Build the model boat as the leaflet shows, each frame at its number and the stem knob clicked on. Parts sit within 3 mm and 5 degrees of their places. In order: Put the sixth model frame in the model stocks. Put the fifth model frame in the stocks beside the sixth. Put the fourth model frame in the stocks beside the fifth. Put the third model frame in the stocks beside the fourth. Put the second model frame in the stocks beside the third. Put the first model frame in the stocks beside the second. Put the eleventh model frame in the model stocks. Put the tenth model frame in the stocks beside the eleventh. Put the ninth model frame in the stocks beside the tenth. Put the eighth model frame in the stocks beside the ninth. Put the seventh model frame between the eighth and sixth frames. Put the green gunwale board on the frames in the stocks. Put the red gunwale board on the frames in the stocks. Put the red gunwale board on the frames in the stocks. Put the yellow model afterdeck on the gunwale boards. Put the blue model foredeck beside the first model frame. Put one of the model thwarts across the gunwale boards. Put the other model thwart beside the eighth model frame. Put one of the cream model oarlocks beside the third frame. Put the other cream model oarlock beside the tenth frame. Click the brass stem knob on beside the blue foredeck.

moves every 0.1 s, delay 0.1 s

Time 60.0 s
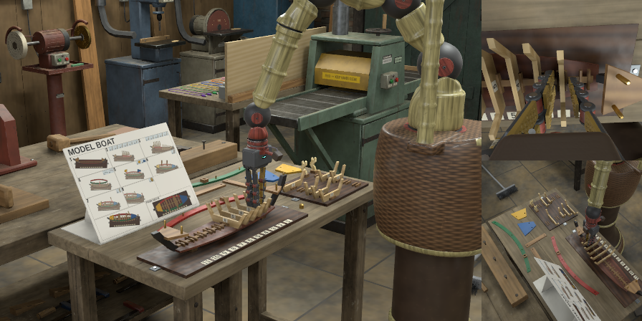C517 R515694770500600500564500577023e563531768

R504465504500500500540
R510459512500500500540
R519461522500500500540
R527469532500500500540
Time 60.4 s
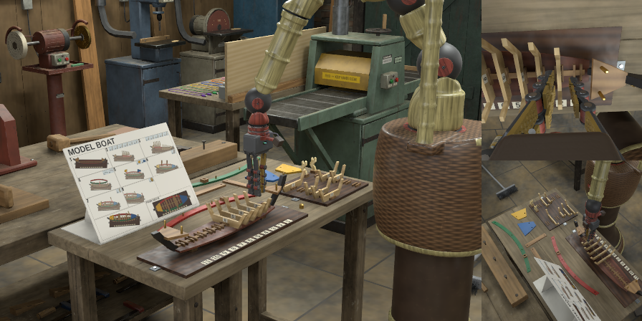C517 R517681773500600500564500577025e570521769

R532478539500500500540
R534487543500500499540
R535493545500500499540
R536497545500500500540
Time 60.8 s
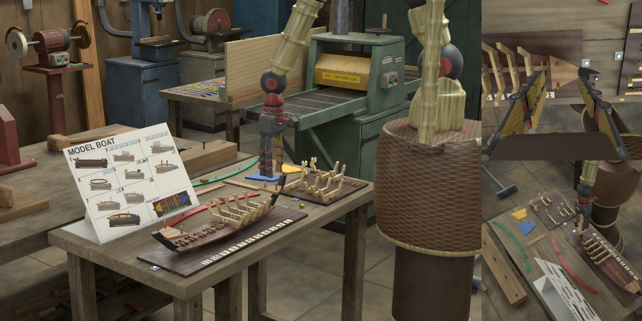C517 R530671788500600500564500577058e581511778

R537500544501500500535
R537502544
R537505544
R536510544
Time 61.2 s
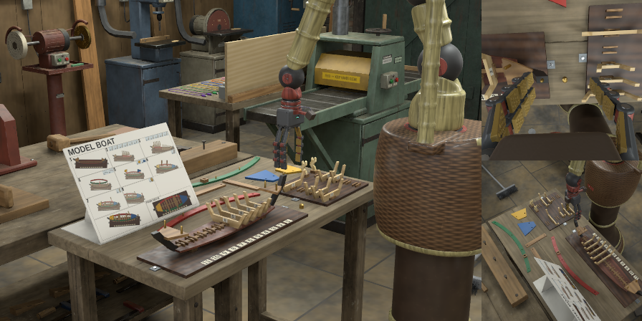C517 R545672807499600499564501577094e589509789

R535516543
R530523537
R523530527501499500500
R515530515
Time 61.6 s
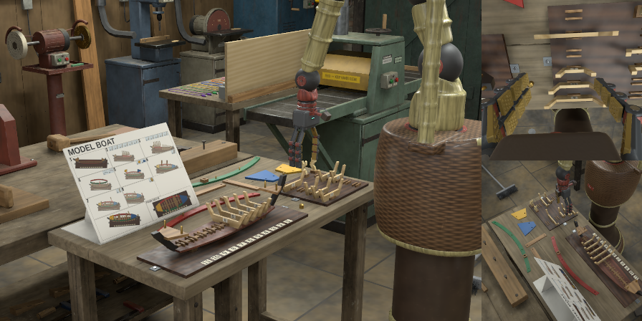C517 R559678825499600499564501577102e593513803

R506523506501500500500
R502513501
R501505500
hold
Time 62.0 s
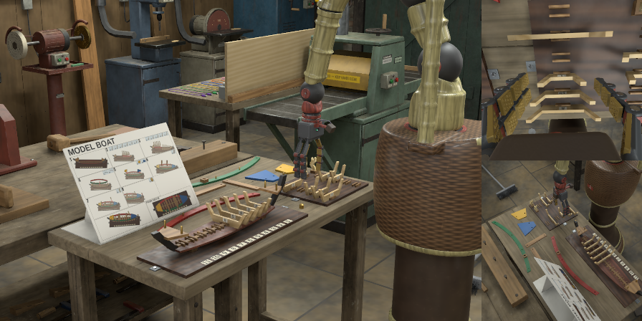C517 R562689829500600500563500577102e590520809

hold
hold
R502501500
R502503499
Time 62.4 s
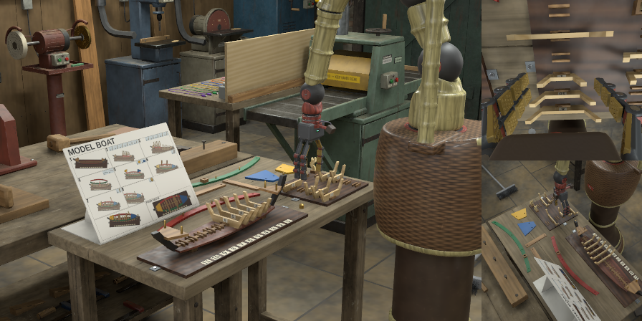C517 R562689829500600500563500577102e590521809

R502507499500501501500
R502510500
R502509500500500500500
R501506500500500500476
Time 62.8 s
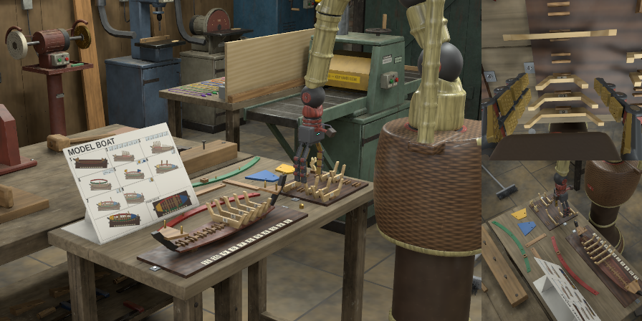C517 R562692829499600500564501577102e588523810

hold
hold
hold
hold
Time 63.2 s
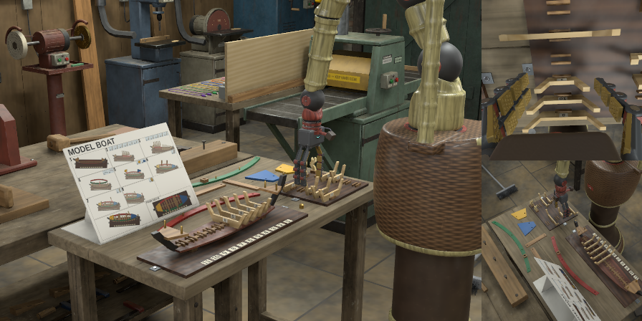C517 R562694829499600500564500577102e587525811

hold
hold
hold
hold
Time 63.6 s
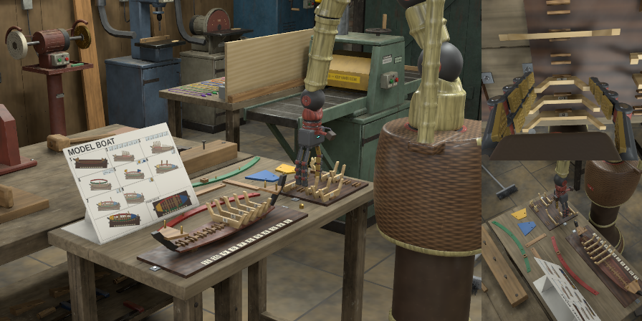C517 R562694829499600500564500577086e587525811

hold
R502498500
R502493500500500500490
R501485500500499500500
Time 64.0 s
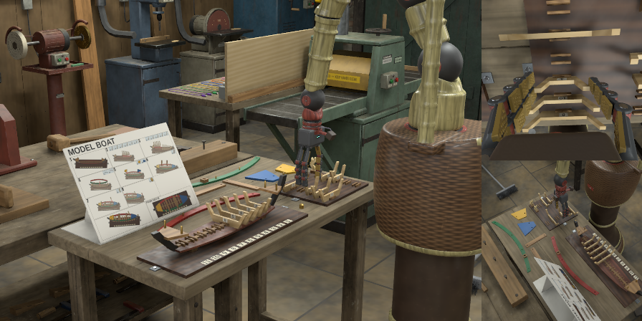C517 R562694829499600500564500577086e587525811

R498475497500497500500
R495468492500494500500
R488465483500486500500
R481464474500477500500
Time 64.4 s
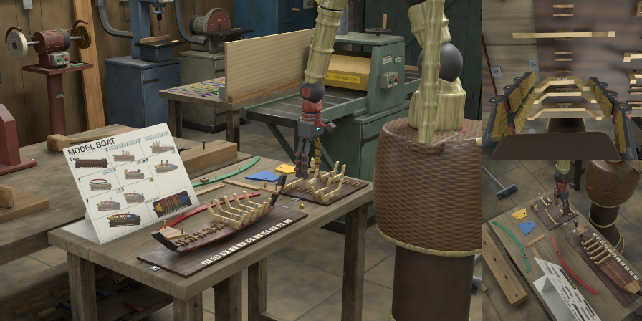C517 R561685827499600501560500580086e591517806

R475466467499472499500
R472468465499470499500
R471471464499468500500
R471472463499467500500
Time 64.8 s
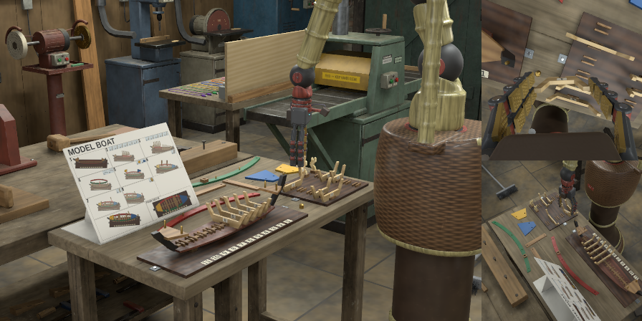C517 R551671814500600501526499597086e592508793

R472474462499467500500
R470476462499467500500
R470482461499466500500
R470489461499467500500
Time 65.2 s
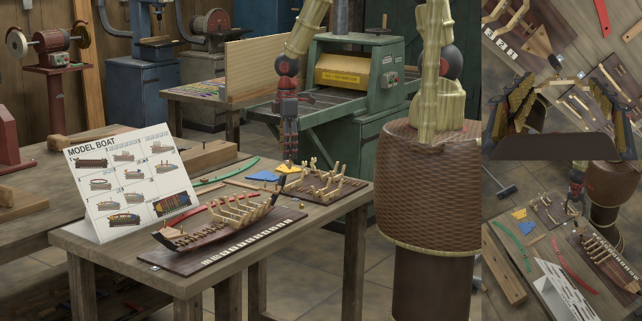C517 R538660798500600501477499597086e592502781

R472501464499469501500
R475513467499472501500
R481528474499477501500
R486540481499483501500
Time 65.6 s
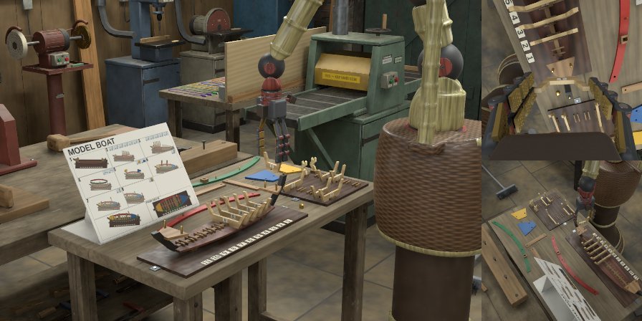C517 R525660782500600501436500577086e585505773

R493545489499490501500
R497542495499495501500
R500531498
R502519500
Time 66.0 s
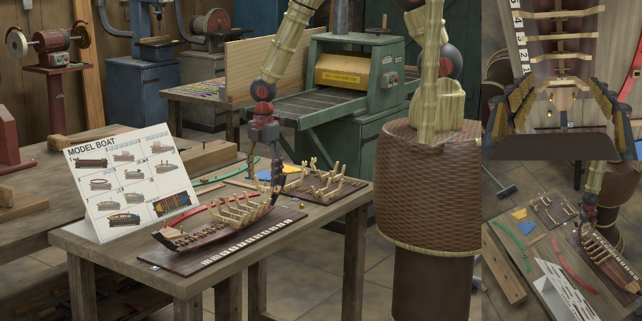C517 R520678777501600500423501564086e573518771

R503508500
hold
hold
hold
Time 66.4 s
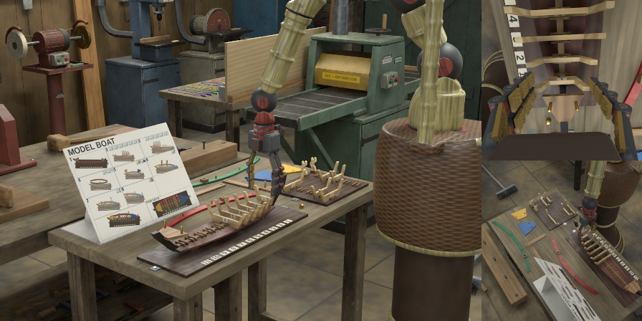C517 R520684776500600499423500564086e570522772

hold
R501500500
R501502500501500500500
R501504500
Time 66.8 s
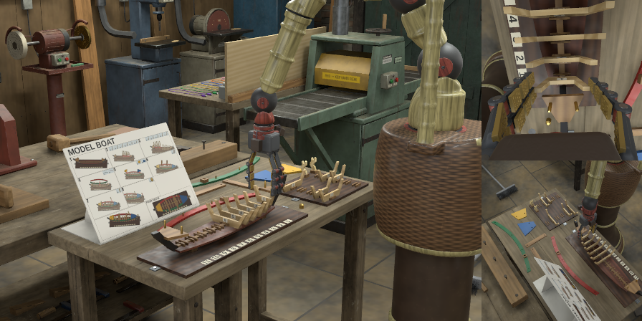C517 R520684776500600500423500564086e570522772

R501504500500500500500
R502503500
R502503500
R501504500
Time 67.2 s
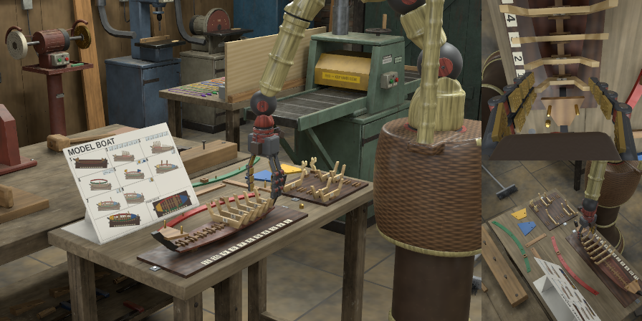C517 R520687776500600500423500564086e569524772

R501504500
R501500500
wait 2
R501498500
hold
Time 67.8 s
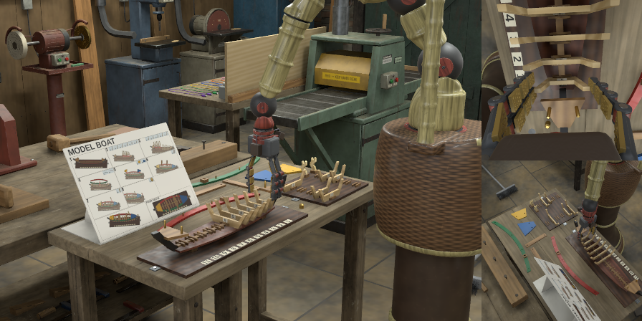C517 R520688776500600500423500564086e568525772

hold
hold
R501498500500500500510
hold
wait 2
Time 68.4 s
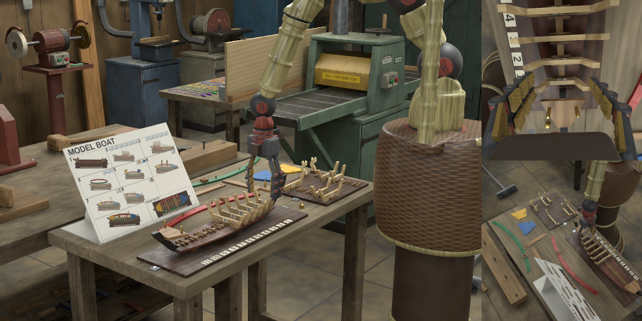C517 R520688776501600500423500564086e568525772

hold
hold
hold
hold
